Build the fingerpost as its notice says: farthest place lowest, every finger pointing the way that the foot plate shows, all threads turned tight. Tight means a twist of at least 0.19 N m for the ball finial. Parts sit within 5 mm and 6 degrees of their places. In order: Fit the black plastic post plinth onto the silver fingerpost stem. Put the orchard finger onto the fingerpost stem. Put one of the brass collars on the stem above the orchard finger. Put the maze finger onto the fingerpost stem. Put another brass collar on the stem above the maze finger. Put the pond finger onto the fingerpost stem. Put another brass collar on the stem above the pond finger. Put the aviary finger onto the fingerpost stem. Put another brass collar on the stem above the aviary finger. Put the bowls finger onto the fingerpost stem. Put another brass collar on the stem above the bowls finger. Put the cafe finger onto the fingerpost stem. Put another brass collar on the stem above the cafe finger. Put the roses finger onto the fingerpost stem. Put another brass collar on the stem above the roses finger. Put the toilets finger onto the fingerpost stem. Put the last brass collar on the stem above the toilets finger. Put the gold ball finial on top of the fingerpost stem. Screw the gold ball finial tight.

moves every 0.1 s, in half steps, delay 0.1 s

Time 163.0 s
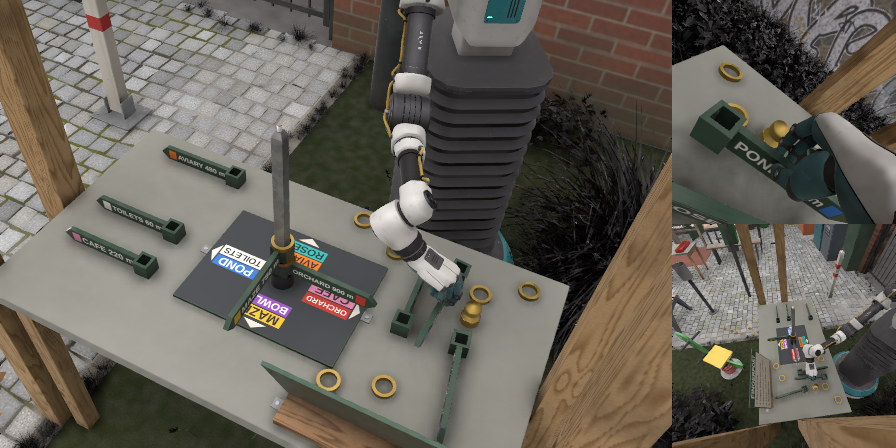C547 R569780463513599492589485456006t519544622i523565624m504563628r490540566l478539559e551731553

R498416490500510509500
R496430489500510509500
R497446492499508506500
R498468495
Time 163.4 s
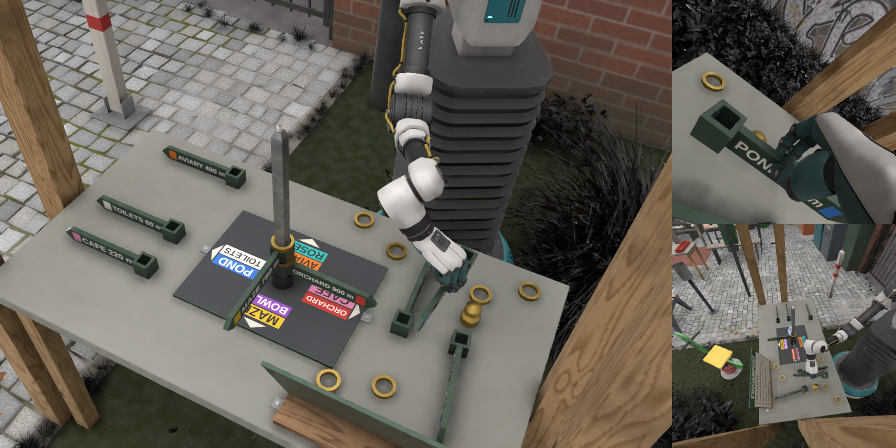C547 R568766460507599492586490450006t519544622i523565624m504563628r490540566l478539559e553730552

R501484498
hold
hold
R499474497500504504500
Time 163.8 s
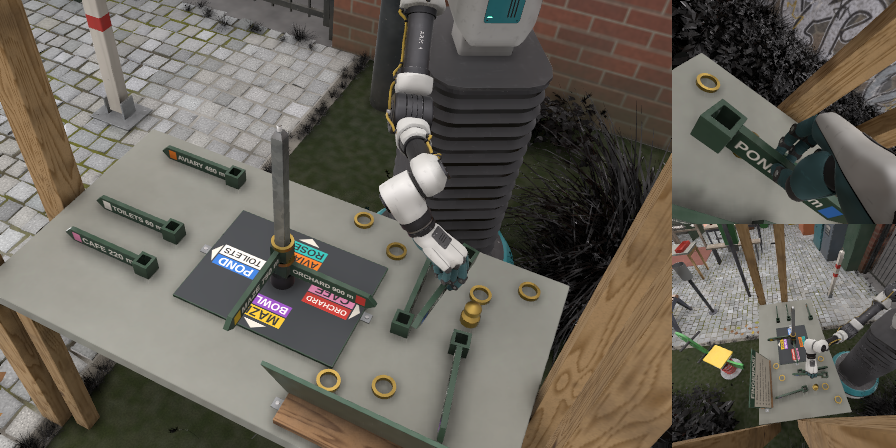C547 R567765460507599491586490450006t519544622i523565624m504563628r490540566l478539559e553730551

R496450491501506507500
R490422484500508509500
R486410479500510509500
R481398475500510509500
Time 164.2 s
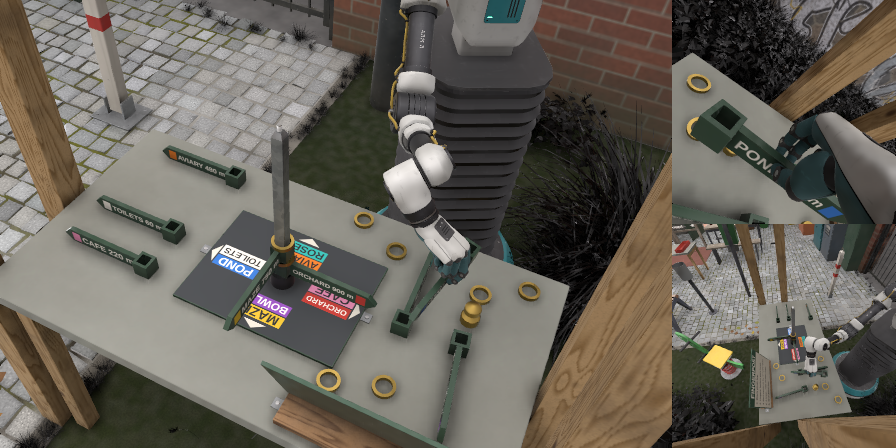C547 R565753457501600492584495445006t519544622i523565624m504563628r490540566l478539559e554725547

R479394476500512509500
R475390479498512508500
R475390483499514506500
R475388487499516506500
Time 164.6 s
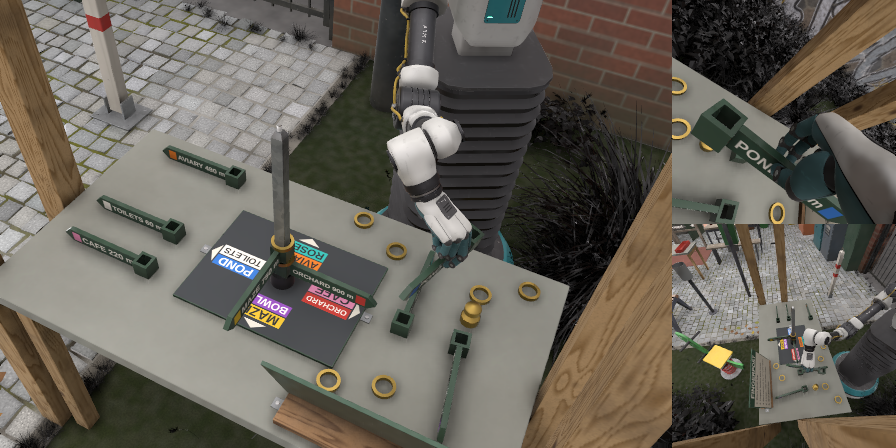C547 R560732452494599491579499438005t519544622i523565624m504563628r490540566l478539559e553715540

R476388490499518506500
R476388495500520504500
R475388496500522504500
R476388499500522504500
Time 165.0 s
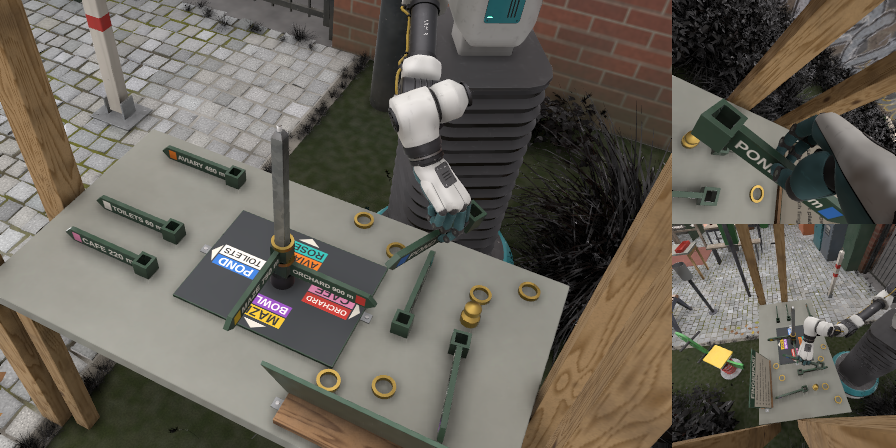C547 R554710450490599493569502428005t519544622i523565624m504563628r490540566l478539559e553704534

R477386502499522502500
R477388502499522502500
R474388503499520502500
R477386502499520502500
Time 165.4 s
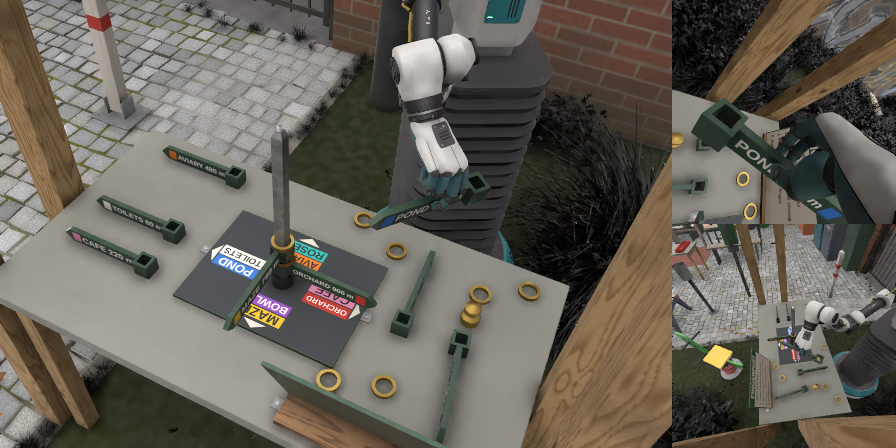C547 R548688450487599494558502418005t519544622i523565624m504563628r490540566l478539559e553690529

R477388502498520499500
R477388502498518499500
R476390504498518499500
R479396503497516501500
